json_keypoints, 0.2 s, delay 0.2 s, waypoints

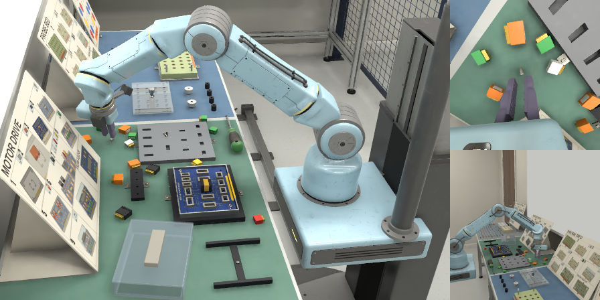R 623 -211 35, -14 -23 -96, -86 52 0, 14. Base. Camera 558 1150 852, -15 -83 -54, -99 16 4
{"arm": {"points": [639.4, -182.9, 150.8, 637.1, -219.3, 35.3, 608.4, -202.0, 35.3]}, "base": [0.0, 0.0, 0.000]}

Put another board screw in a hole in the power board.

{"arm": {"points": [638.3, -187.1, 131.8, 635.5, -223.0, 16.1, 606.8, -205.7, 16.3]}}
